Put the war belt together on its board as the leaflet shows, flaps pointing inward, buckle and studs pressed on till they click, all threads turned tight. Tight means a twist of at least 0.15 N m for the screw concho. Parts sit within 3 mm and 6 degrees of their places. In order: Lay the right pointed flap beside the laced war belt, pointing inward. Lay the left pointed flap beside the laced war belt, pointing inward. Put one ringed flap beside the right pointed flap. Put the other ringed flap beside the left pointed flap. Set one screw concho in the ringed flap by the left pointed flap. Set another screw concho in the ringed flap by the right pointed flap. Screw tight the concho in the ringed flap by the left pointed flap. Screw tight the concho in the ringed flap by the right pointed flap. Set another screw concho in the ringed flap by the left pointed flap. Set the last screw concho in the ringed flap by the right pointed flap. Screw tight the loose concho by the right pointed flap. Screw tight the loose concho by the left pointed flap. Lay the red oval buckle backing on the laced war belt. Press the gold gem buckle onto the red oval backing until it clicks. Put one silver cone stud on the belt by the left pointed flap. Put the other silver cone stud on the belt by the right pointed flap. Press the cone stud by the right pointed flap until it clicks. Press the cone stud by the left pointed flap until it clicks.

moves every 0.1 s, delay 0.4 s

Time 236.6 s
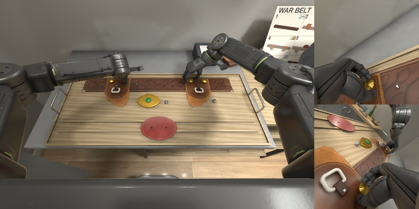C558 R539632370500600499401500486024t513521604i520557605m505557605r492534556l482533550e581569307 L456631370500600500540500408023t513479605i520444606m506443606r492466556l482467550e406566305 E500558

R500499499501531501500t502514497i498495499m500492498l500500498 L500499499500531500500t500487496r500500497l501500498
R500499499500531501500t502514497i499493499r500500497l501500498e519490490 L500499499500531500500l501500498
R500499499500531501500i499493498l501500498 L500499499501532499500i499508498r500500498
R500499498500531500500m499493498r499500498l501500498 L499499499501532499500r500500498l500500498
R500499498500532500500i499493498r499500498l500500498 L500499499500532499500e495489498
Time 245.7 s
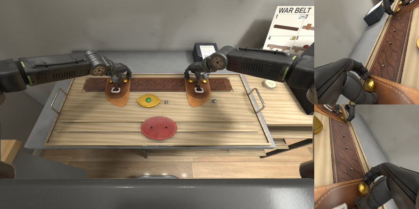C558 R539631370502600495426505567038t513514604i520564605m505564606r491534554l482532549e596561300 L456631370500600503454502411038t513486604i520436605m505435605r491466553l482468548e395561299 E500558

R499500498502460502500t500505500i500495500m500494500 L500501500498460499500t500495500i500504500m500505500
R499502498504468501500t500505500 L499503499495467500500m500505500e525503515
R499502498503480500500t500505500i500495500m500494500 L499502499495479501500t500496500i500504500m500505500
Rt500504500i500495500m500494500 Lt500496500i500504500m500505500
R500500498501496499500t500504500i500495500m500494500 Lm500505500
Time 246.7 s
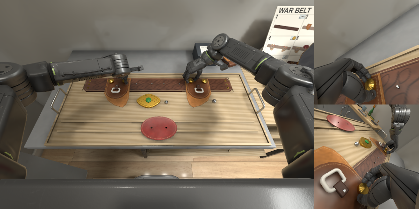C558 R539632370500600499401500485022t513521605i520557606m505556606r491534555l482532550e581570307 L456631370500600500540500408024t513480605i520442605m505444606r491466556l482467550e406566305 E500558

R500499498500510500500m500491497r500500498l501500498e508498497 L501499498500510499500t501489498i499504498m500505499r500500498l501500498
R501499498500519500500r500500498l501500498 L500499498500519499500
R501499498500527500500r500500498 L500499499500527500500i499505498m500505498r500500497
R501499498500530500500t502514496r500500498l500500498 L500499499500530500500t500491498i500506499l501500498e485492492
R501499498501531501500t503514496r500500498l500500498 L500499499501531500500r500500498
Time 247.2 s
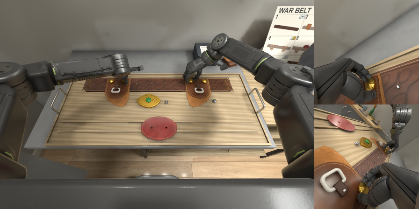C558 R539632370500600500401500486020t512523604i520556605m505555605r491534553l483532548e582569307 L457632370500600499539500408023t513480604i520445606m505444605r491466556l482467550e406565305 E500558

R501499498501531501500e521490489 L500499499501531499500t500490497m500505498r500500498l501500498
R500499498501532501500r500500498l500501498 L500499499500531499500t500490498r500500498l500500498
R500499498500532500500 L500499499500531499500
R501499498500532500500 L500499499500531500500r500500498l500500498
R501499498500531500500r500501498l500501499 L500499498500532500500
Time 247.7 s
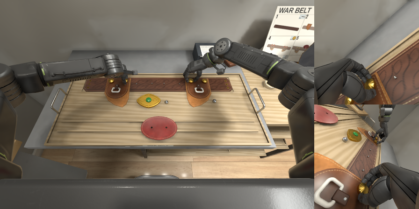C558 R539631370501600500403501523020t512523604i520556605m505555606r492534551l482532546e592567302 L457631371500600499503499400022t513478604i520445605m505445605r491466552l483467547e400563302 E500558

R500499498500531501500 L500499498501532500500t500488497r500499498l500499499
R500499498500531501500 L500499499501531499500t501487497i499507498m500506498r500499498l500499499
R500499498500531501500e498485504 L500499499501531499500t501486496m500507498
R500499498501531500500 L500499499501531500500r500499499l500499499
R500499498501532500500 L501499499501531500500r500499499
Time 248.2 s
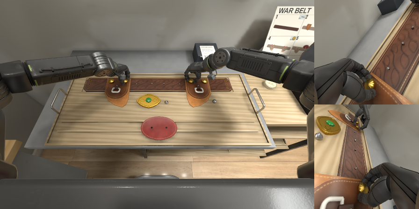C558 R539632370501600499423501563020t513523604i521556605m505555606r492535548l482534544e597560299 L457632370500600499459499409021t513478604i520445605m505444605r492466549l482467544e397560300 E500558

R500499498501532500500 L501499499500532500500
R500499499501532500500 L501499499500532499500
R500499499500532500500 L501499498500532499500
R500499499500532500500 L501499498501532499500e517513509
R500499499500532500500 L501499498501532499500
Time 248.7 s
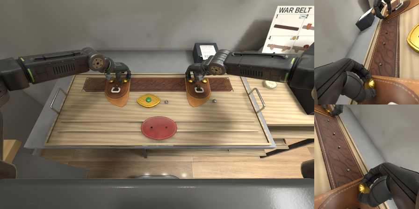C558 R539631370500600499457501590020t513523604i521556605m505555606r492535547l482534543e597557300 L456631371499600499424499435021t513478604i521445605m505445605r492465548l482465543e397562300 E500558

R500499499501531500500e485505510 L501499499501532499500
R500499499500531500500 L501499499500532499500
R500499499500531499500 L501499498500532500500
R500499499500530499500t501510497i499494498m500494498r500501500l500501500 L501498498500530500500t500489497i499506498m500505498
R500498499500521499500t500504499i500498499m500498499 L501498498500520500500t500496499i500502499m500502499
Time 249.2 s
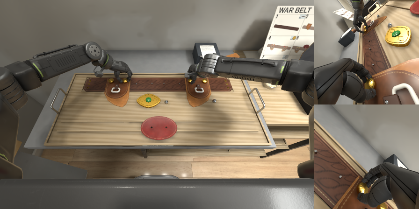C558 R539631370500600499501501600020t513523604i521556605m505554606r492535547l482534543e594561302 L456631371500600499403500475021t513478604i520445605m505445605r492465547l482465543e403567303 E500558

R500498499500509500500t500499500i500501500m500501500r500499500l500499500 L501498498501509500500t500501500i500499500m500499500
R500497499498495500500i500502500m500502500r500499500l500499500 L500497498503495501500t500501500i500498500m500498500
R500496499497484500500t501499500i500503500m500502500 L500496497505484501500t500501500i500498500m500498500
R500496499497472500500t501499500i500503500m500503500e512492494 L500497497505472500500t500501500i500497500m500497500e468493484
R500497499498463501500t500495500i500506500m500507500r500500501l500500501e517491490 L500498497503463499500t500505500i500493500m500494500r500500501l500500501
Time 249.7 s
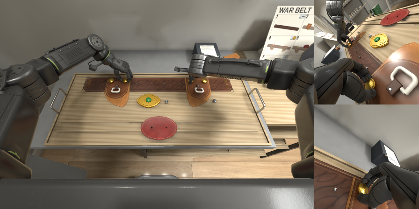C558 R539631370500600500539500592021t512521604i521555605m505554606r492536548l482535543e588562305 L457631370501600499401501513022t513479604i521445605m506445605r492465547l482465543e413569308 E500558

R500498499499457502500t500494500i500507500m500508500r500498502 L500498498501457498500t500506500i500493500m500492500r500502503l501502502
R501499499500455502500r500499505l501499504 L500498499501454497500t500504500m500494500r500501505l500501504
R501499499500454502500i499502500 L501499499501454497500i499498500r500501503l500501503
R501499499500453503500r500500503e507490496 L501499498501454497500r500500502e489473496
R501499500501454503500r500500502 L501498497500454496500r500500502l500500501
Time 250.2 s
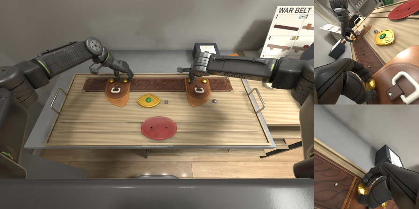C558 R539631370501600496508504600030t513518604i521561605m505560606r492534548l481534544e594560302 L457631370499600504402500482031t513483605i521439605m506440605r492465548l482465543e401566302 E500558

R501498501501454503500r500500502l500500501 L502498497500454496500l500500501
R501498501502454503500l500500501 L502498498501454496500r500500502l500500501
R500498500501454503500l500500501 L501498499501453497500r500500502l500500501
R499499499501453503500r500500501l500500501 L500498501502453497500l501500501
R499498499501453503500l500500501 L500498501502453498500l501500502e514515508
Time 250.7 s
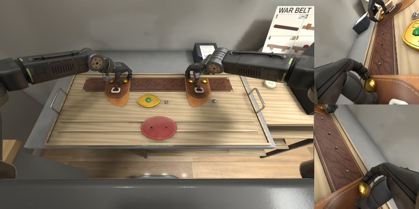C558 R539631370501600495446505584038t513514604i520564605m505565606r492533553l482533547e597557300 L456631370499600503433502426038t513486605i520436605m506435605r492466553l482467547e396558300 E500558

R499499499501453503500l500500502 L500498501502453498500r500500501
R499499498501454503500t500503500i500498500m500496499 L500498500501454499500t499497500i500503500m500503500
R499501498502460502500t500505500i500496500m500494499 L500501500498459499500t499495500i500505500m500505500
R499502497503468501500i500496500 L499502500495467500500e525505515
R499501498503480500500t499504500i500496500m500495500 L499502499495479500500t500495500i500505500m500505500
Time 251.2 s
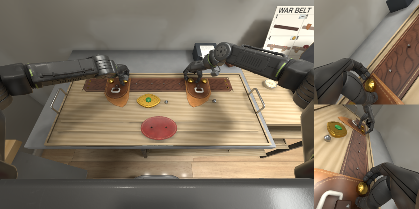C558 R539631370501600496406502534038t513514604i520564605m505565606r492533555l482533549e591566303 L457631370501600504492504400038t513486605i520436605m506435605r492466555l482467549e398563301 E500558

R499501498t499504500i500496500m500496500 Lt500496500i500505500m500505500
Rt500504500i500496500m500496500 L500500498t500496500i500505500m500505500
R500499498500500500500t500504500i500496500m500501500 L500500498499500501500t500496500i500505500m499500500
R500499498500509500500t500499500i500496500m500501500e507497497 L500500499500509500500t500499500i500501500m500501500
R500499498500519500500t500503499i500499499m500498499 L500500499500519500500t501494499i500503499m500504499r500500499
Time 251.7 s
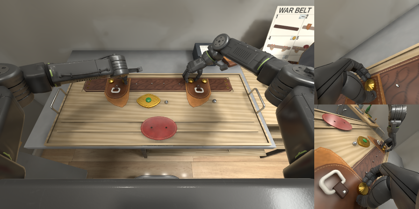C558 R539631370500600499401500487027t513519604i520559605m505558605r492533555l482533550e581569307 L457631370501600500538500408027t512480605i520442605m506441605r492466556l482467550e406565305 E500558

R500499498500527500500t501509498i499497499m500495499r500501499l501500498 L500499498500527500500t501489497i499506498m500507498r500500497l500500498
R501499498500530500500t501514496i499495498m500493498r500500497 L500499498500530500500t501485496i499507498m500508497
R501499499501531500500t502514497i499493499m500493498 L500499499500531500500
R500499499501532500500t501511497i499494499l501500498e521489489 L500499499501532500500i499508498m500509497r500500498l500500498
R500499499501532501500t501512497i499493499m499492498r500500498 L499499499501532499500t499486496r500500498
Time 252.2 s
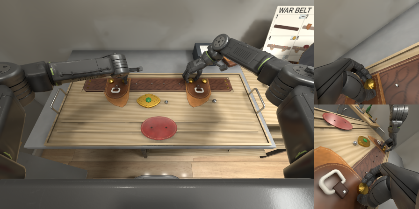C558 R539631370500600499400500497023t512521604i520557605m505557605r492533555l482533550e586568305 L457631370500600499529499404022t513478605i520444605m505443605r492466555l482467550e403565304 E500558

R500499499500532501500t501513496i499493498r500500498l500500498 L499499499500532499500r500500498l501500498e491491495
R501499499500531501500r500500498l500500498 L500499499500531499500r500500498l501499498
R500499499500531500500m500493497r500500498l500500498 L500499499500531499500
R500499499500531500500 L500499499500531499500r500500498l500500498
R500499499500531500500t499513496r500501498l500501498 L500499499500531500500
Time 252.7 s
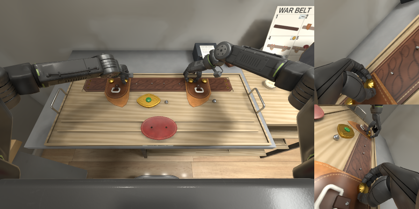C558 R539631370501600500409501541020t513523604i520556605m505556605r492533552l483533547e595564300 L457631370500600499485499401020t514477604i520445605m506444605r492466551l482467546e398563301 E500558

R500499499500531501500 L500499499501531500500
R500499499500531501500 L500499500501531500500r500499499l500499499
R500499499501532500500 L500499500501531499500
R500499499501532500500r499501499l500501499 L500499500500532499500
R501499500501532500500 L500499499500532499500
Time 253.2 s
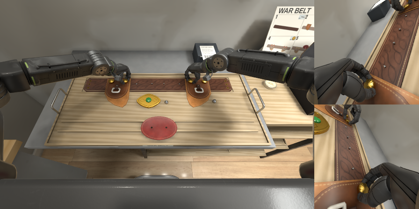C558 R539632370501600499435501576020t513523604i520556605m505556605r492534549l482533544e597557300 L457632370500600499443499418020t513477604i520446605m506444605r492466549l482466544e397560300 E500558

R501499500501532500500e492508505 L500499499500532499500r499499499l500499500
R501499499501532500500 L501499499500532499500
R501499499501532500500 L501499499500532499500
R501499499500532500500t500511497i499494499r500501499 L501499499500532499500
R501499499500531500500t500508498i499496499m500494498e482505512 L501499499500531499500
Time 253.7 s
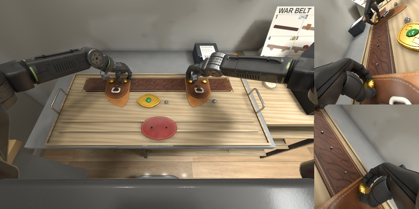C558 R539632370500600499474501597020t512523604i520556605m505556605r491535547l482535543e596559300 L457632371499600499413499450020t514477605i520445605m506444605r492465548l482465543e399565301 E500558

R501499499500531500500 L501499499500531500500t497485495m499507497r500499499
R501499499500530500500r500501500 L501499499500530500500
R501499499500522500500 L501498498500522500500
hold
hold
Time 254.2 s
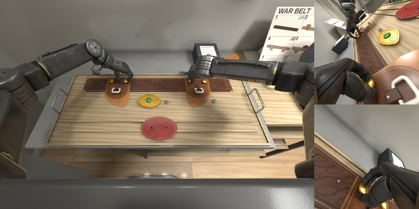C558 R539632370500600500519501598021t513523604i520556605m505556605r491536547l482535543e591561304 L457632371500600500400500492020t514477605i520445605m506444605r491465547l482464543e408570306 E500558

hold
hold
Rt500511497
Rt500505499i500498499m500497499 Lt498493498i499503499m500504499
R501498499500498500500t500499500i500499500m500499500 L501498499500499500500t501500500i500501500m500501500
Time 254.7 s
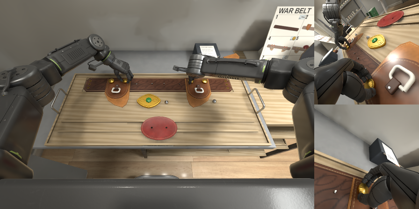C558 R539632370500600500541500591021t513522604i520556605m506556605r492536547l482535543e588562305 L457632370501600500401501516020t513477604i520446605m505444605r491464547l482464543e414570308 E500558

R501497499499494500500i500501500m500501500 L501497499501494500500t500501500i500499500m500499500e494495499
R501496499497487500500t500498500i500502500m500502500 L501496499504487500500t500501500i500498500m500498500
R501496499497477500500t500498500i500503500m500503500 L501496499505477500500t499501500i500498500m500497500
R500497499498467501500t500498500i500503500m500503500e516492491 L501497498503467499500t499502500i500497500m500497500
R500498499499459501500t500494500i500506500m500506500r500498502l500500502 L501498498501459498500t499507500i500492500m500493500r500501503l500502502
R500499498500456502500r500498503l500499503 L500498498501455498500l500501502
R500499498500454502500r500498506l500498505 L500499498501454498500t499504500r500502506l501502504
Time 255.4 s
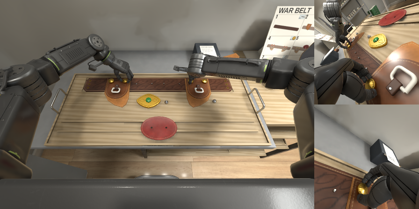C558 R539631370500600497530503595026t513520604i520558605m506558605r492536547l482535543e590561304 L457631371500600503400500504025t514480605i520443605m505442605r491464547l482464543e408568306 E500558

R501499499500454503500i500502500m500502500e509490494 L501499498501454497500i500499500r500500504l500501503e486475495
R501499500500453503500l500500503 L502499497500454496500r500500503
R501498500501454503500r500500502l501500501 L502498497500454496500r500500502l500500501
R501498501501454503500r500500502l501500501 L502498497500455496500l500500501
R500498501501454503500l500500501 L501498499501454497500r500500502l500500501
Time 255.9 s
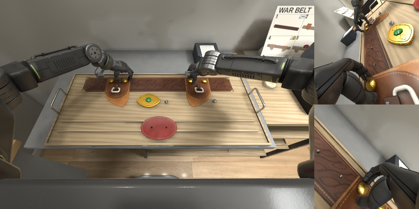C558 R539631370501600495476505597037t513514604i520564605m506564605r492534551l482533547e596558300 L456631371498600504413500451039t513486605i520435606m505435605r492466551l482466546e397562300 E500558

R499498500501454503500l500500501 L500498500502453497500l500500501
R498498499501453503500r500500501l500500501 L500498501502452497500r500500501l501500501
R499498498501453504500 L500498501502452498500r500501501l501500501e517515510
R499499498501453503500 L500499500501453498500
R499500498501457503500t500505500i500496500m500495500 L500500500499457499500t500495500i500506500m500505500l500500501
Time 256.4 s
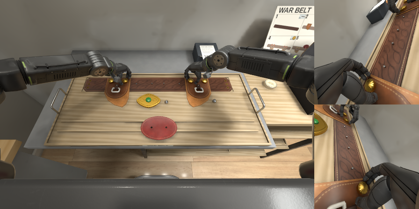C558 R539631370502600495422504562038t513514604i520565605m506565605r492534555l482533549e595562301 L457631370500600503460502408038t512486605i520436606m505435605r492466554l481467548e396560300 E500558

R499502498503463501500e465506518 L500501500496463500500
R499502498503474501500i500496500m500495500 L500502499495473500500t500495500i500506500m500505500
R499501498503485500500t499504500i500496500m500495500 Lt500495500i500506500m500505500
Rt499504500i500496500m500495500 Lt500495500i500506500m500505500
Ri500496500m499500500 L499500499t500495500i500506500m500505500
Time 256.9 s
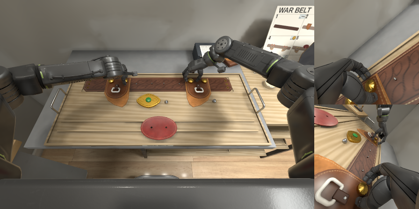C558 R539631370500600497400500503034t513516604i520563605m506562605r492534556l482533550e584568306 L457631371501600504523503403034t512484605i520439606m505437606r492466556l482467550e403566304 E500558

R500499498500505499500t500504500i500496500m500501500 L500500499500505500500t500499500i499502500m500501500
R501499499500515499500t500504500i499500500 L500500499500514500500t500494498i499504498m500503498r500500499
R501499499500523500500t501502500i499499500m500498500 L500499498500523500500t501488496i498506497m500505497r500500497l500500498
R501499498500529500500t501507498i499496499m500495499r500500499l500500499 L499499498500529500500t501484495i499508497m500507497l501500498e484491492
R500499498501530501500t502511497i499492498m500493498r500500497l501500498 L499499499500531500500i499508498
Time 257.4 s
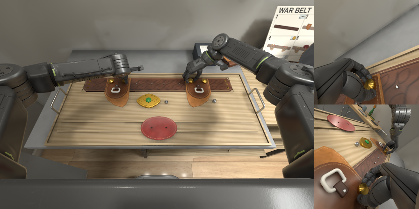C558 R539631370500600500401500485024t512521604i520557605m505558605r492534556l482533550e581568307 L457631371501600500540500408022t513479605i521445606m505443606r492466556l482467550e406567305 E500558

R500499498501531501500t502513496i499491498m500493497e522490489 L499499499500532500500r500500498l501500498
R500499498501531501500l501500498 L499498499500531500500t500486496r500500498
R500499498500532500500t502513496i499491498m499492498r500500498l500500498 L499498499501531500500r500500498l500500498
R500499499500532500500r500500498 L499499499501531499500
R500499499500532500500r500500498l500500498 L500499499500532499500r500500498l500500498
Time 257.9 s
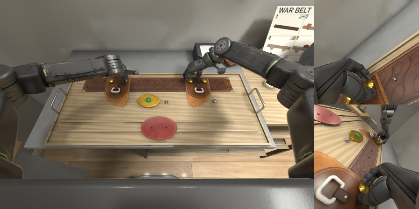C558 R539631370501600500402501519021t512524604i520557605m506557605r492534554l482533549e591567302 L457631371500600499507499400020t513477604i520446605m505444605r492467553l483467548e400564302 E500558

R500499499500531500500 L499499499500532499500
R500499498500531501500m500494497r500500498l500501498 L499499500500532500500
R500499498500531501500 L499499500501531500500r500499498l500499498
R500499498500531501500 L500498500501531499500
R499499498500531500500m500494498r500501498l500501498 L500499500501531499500
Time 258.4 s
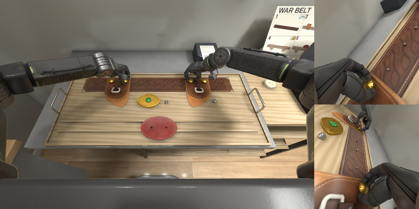C558 R539632370501600499423501564019t512524604i520557605m505556605r492533551l482533546e597560300 L457632370500600499459499409020t513477604i520446605m505444605r492467550l482467545e397561300 E500558

R499499499501532500500 L500499500501532499500
R500498499501532500500 L500498500501532499500t499486496r500499499l500499500
R500498500501532500500 L500498500501532499500
R500499500501532500500t503512497r500501499 L500499500500532499500
R500499500501532500500e488507508 L501499500500532499500
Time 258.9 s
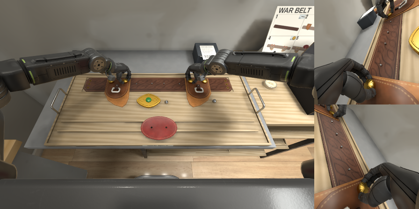C558 R539632370500600499453501588019t512524604i521557605m505556605r492534548l482534543e597556300 L457632370500600499427499432020t514478604i520446605m505444605r492466548l482466543e397562300 E500558

R500499499500532500500t502510497m500495498 L501499500500532499500r499499500
R500499499500532500500t502512496m500494498r499501500 L501498500500532499500
R500499499500531500500t501509498i498493498m500497499 L501499500501532499500
R500499499500531500500t502510498i498492498m500496499 L501498500501532500500e534502518
R500499499500525499500t501505499i499496499m500498499 L501498499500526500500t499493498i499504499m500503499
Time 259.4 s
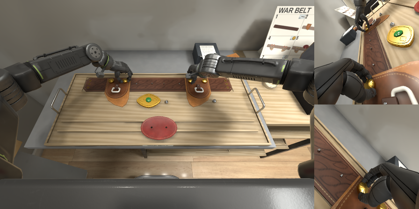C558 R539632370500600500496500600020t512524604i521557605m505556605r492535547l482535543e594559302 L457632371500600499405500470020t514478604i520446605m505445605r492465547l482465543e403568303 E500558

R500498499t500501500i501500500m500499500r501500500 L501498500500515500500t500501500i500501500m500501500
R501497499499502499500t500499500i501501500m500501500 L501497499501502500500i500499500m500499500
R501496499498490500500t500499500i500502500m500502500e502494500 L501496499504490500500t499501500i500498500m500498500
R500496499497478501500t500499500i500503500m500503500e509491496 L501496498505478500500t499501500i500498500m500497500
R500497499498467501500t500498500i500503500m500503500 L500497498504467499500t499502500i500497500m500497500
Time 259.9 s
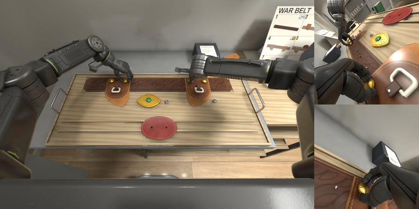C558 R539632370500600499537501593021t512523604i520557605m505556605r491536547l482535543e588562305 L457632371500600499401500512021t514478604i521446605m505444605r491464547l482465543e413570308 E500558

R500498499499459501500t500493500i500506500m500507500r500498502l500499503 L500498497502460498500t499507500i500492500m500493500r500500501l500501502
R501499498500455502500r499499503 L500498498501456498500t499505500r501503503l500501503e471486483
R501499499500454502500l500499505 L501498498501454497500i499495500r500502505l501502504
R501499499500454503500i499501500r500499505 L501498498501454497500t499501500r500501503l500500503
R501499499500454503500t501499500l500500502 L501499498500454497500r500500502l500500502
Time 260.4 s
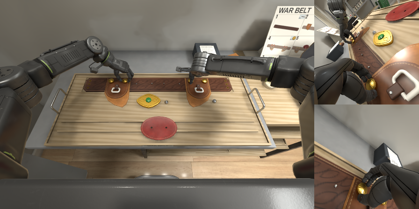C558 R539631370500600496515504599027t512520605i521560606m505559605r492536547l482535543e593559303 L457631371499600504401500488028t514482605i521442606m505441605r491464547l482465543e403568303 E500558

R501498500501454503500r500500504l500500501 L501499497500454496500r500500502
R501498501501454502500r500500502l500500501 L502499497500454496500l500500501
R500498501501454503500 L502498499501454497500r500500502e502505501
R499498500501453503500r500500501 L501497501502453497500r500500502
R499498499501453504500l501499501e482524508 L500497501502453498500l501500501
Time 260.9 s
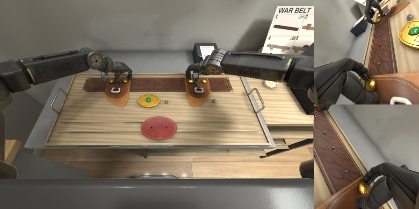C558 R539631370501600495452505587038t512514605i520564605m505565605r492533553l482534548e597557300 L456631371498600504428501430038t513486605i520436606m505436605r492466552l481466548e396560300 E500558

R499498499501453504500 L500498501502452498500l501501502
R499499498501453503500 L500499500501452498500
R499500498501456502500t500505500i500495500m500495500 L500500500499456499500t500495500i500506500m500504500
R498502498503463501500 L500502500496463500500e526507515
R499502498503474501500i500494500m500495500 L500503499495474500500t500495500i500506500m500504501e522499514
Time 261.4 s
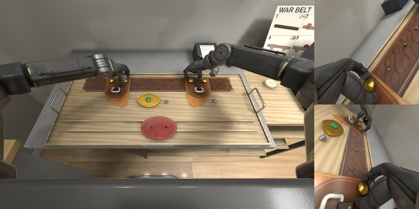C558 R539630370501600496408503540038t513514605i520564605m505565605r492534555l482533549e592565302 L457630370500600503485503401038t513486605i520436606m505436605r492467555l482466549e398563301 E500558

R499501498503485500500t500504500i500494500m500495500 L499502499496485500500t500495500i500506500m500504501
R500500498t500504500i500494500m500495500 L500500498498493501500t500496500i500506500m500505500
Rt499504500i500496500m500495500 Lt500496500i500507500m500506500
Rt499505500i500500499m501500500 L500499498t500495499i500501499m500504499
Rt500503499i500497499m500498499 Lt500497499i499505499m500502499
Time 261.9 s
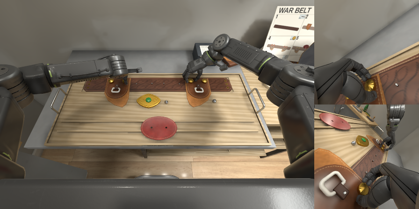C558 R539631370500600499401500488028t513519605i520559606m505559605r492534555l482533550e581569307 L457631371501600501537500407028t513482605i520442606m505440606r492467555l482467550e406565305 E500558

Rt500508498i499494498m500495498r500500499l500500499 Lt500491498i499507498m500504498r500499499l500500498
R500499498500502500500t501513496i499490498m499492497r500500497l500500498 L500499499500502500500t501489498i499509498m500506498r500500497
R500499498500510500500t501514496m500491497l501500498 L500499499500510500500t501489497l501500498
R500499498500520500500l501500498e518496492 L500499499500519500500m500506498r500500498l501500498
R501499499500527500500r500500498l501500498 L500499498500527500500t501489497r500500498
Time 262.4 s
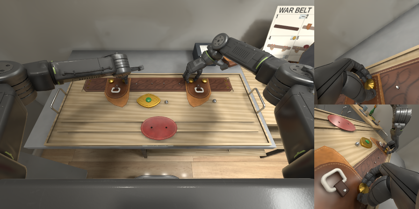C558 R539631370500600500401500485021t513523604i520556605m505557605r492534555l482533549e581569307 L457631371500600500540500409022t513479604i520445606m505443606r492466555l482467550e407565306 E500558

R501499499500530500500r500500498 L499499499500530499500r500500498l500500498
R501499499500531501500r500500498l500500498 L499499499500531499500t500488497r500500498l500500498
R501499498501531501500 L500499499501531499500t500486496i498508497m500507497r500500498
R501499499501532501500m499492497r500500498l500500498e518487490 L500499499501531499500r500500498l500500498e489492494
R501499499501532500500 L500499499501532500500r500499498
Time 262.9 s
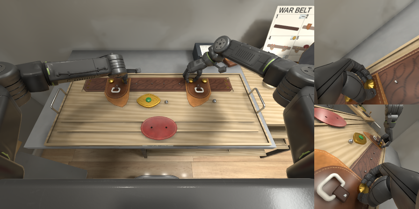C558 R539631370501600499401501511020t513523604i521555606m506556605r492534552l483533546e588567304 L457631371500600499516499401020t514478604i521447606m505444605r492466551l483467547e402564303 E500558

R501499499500532500500 L499499499500532500500t499486496l500499498
R501499499500532500500t502513496i498491497r500501498l500501499 L499499499500532500500r500499499
R501499499500531500500 L499499499500531499500
R501499499500531500500 L499498499500531499500
R501499498500531500500 L499498500500531499500t498486496r499499499l500499499
